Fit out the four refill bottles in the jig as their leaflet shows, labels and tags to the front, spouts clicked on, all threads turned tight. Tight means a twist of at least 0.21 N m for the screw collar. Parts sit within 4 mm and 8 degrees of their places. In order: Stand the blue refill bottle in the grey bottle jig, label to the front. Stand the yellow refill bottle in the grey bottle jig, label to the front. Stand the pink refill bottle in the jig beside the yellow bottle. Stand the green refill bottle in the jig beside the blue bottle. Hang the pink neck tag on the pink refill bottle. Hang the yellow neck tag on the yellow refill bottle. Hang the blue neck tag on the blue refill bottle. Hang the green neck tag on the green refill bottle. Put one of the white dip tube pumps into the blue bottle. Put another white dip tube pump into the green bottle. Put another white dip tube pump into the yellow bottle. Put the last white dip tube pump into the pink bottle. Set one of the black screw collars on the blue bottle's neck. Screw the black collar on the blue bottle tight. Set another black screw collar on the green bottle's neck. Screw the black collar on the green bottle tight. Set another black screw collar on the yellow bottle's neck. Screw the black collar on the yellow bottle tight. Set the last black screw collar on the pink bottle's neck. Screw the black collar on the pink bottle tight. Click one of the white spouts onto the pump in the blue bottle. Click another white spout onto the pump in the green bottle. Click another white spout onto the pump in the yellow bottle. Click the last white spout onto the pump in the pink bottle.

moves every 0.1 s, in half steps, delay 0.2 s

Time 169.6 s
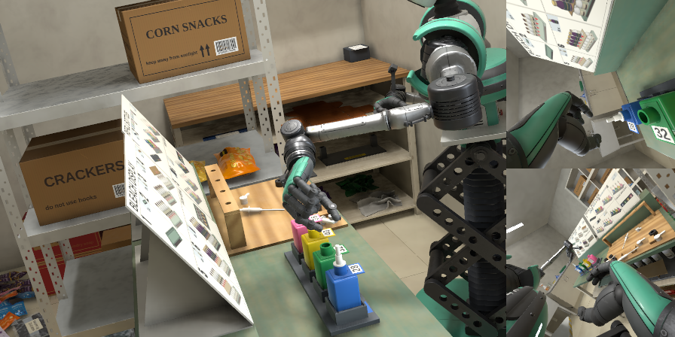C520 R582631679529501404404500471051t515514624i524580626m506580625r490540566l479539560e673648720 L509627511558554439572502570021t515478624i515428625m507457574r490460566l478461560e583589542

L456528618521482522500
L456528618520482522500
L456530618520482522500
L456528618520482522500
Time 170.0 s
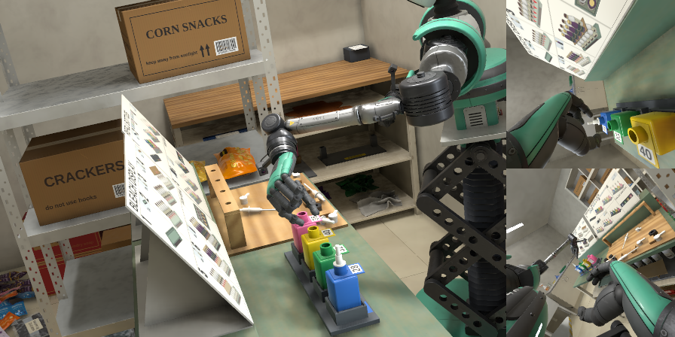C520 R582631679529501404404500471051t515514624i524580626m506580625r490540566l479539560e673648720 L500633534555569453563503578021t515478624i515428625m507457574r490460566l478461560e570586546

L458528618520482524500
L456528618518482525500e437486547
L458530618517480526500e440488550
L456528618515480526500e443494553
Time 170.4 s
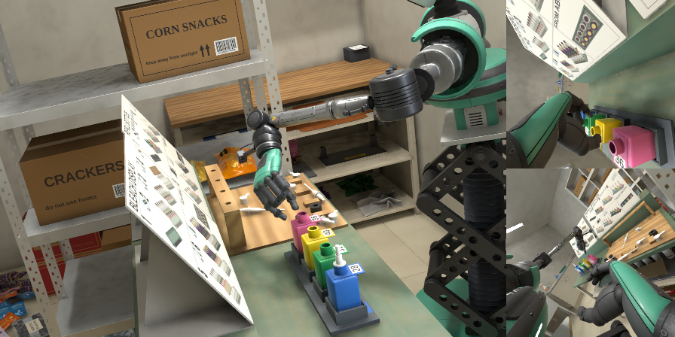C520 R582631679529501404404500471051t515514624i524580626m506580625r490540566l479539560e673648720 L491639558547582469553502585021t515478624i515428625m507457574r490460566l478461560e557584554

L460532617515482526500e445500556
L458530618515482528500
L459530619515482528500
L459530619514482529500
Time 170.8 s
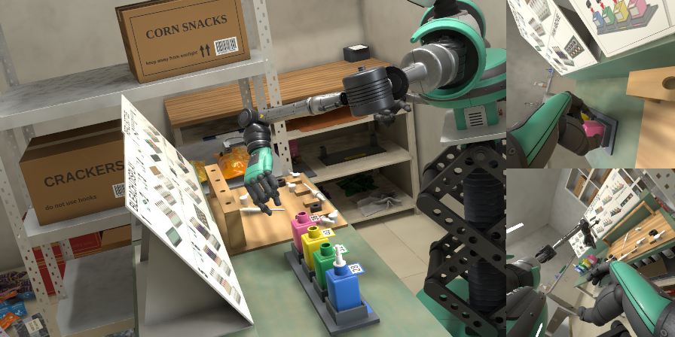C520 R582631680529501404404500471051t515514624i524580626m506580625r490540566l479539560e673648720 L480647586532593484539502592021t515478624i515428625m507457574r490460566l478461560e542582567

L459530619511482528500
L461530619511482528500
L462532621509482529500e464516583
L463530618510484530500e467516586
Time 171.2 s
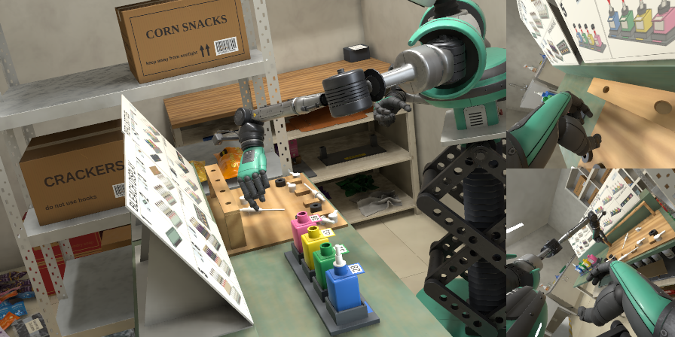C520 R582631679529501404404500471051t515514624i524580626m506580625r490540566l479539560e673648720 L471653610515599494527501596021t515478624i515428625m507457574r490460566l478461560e533586582

L465528606507484528500e476518585
L470524592505486524500e483520578
L479518566505490517500
L487512544503494512500
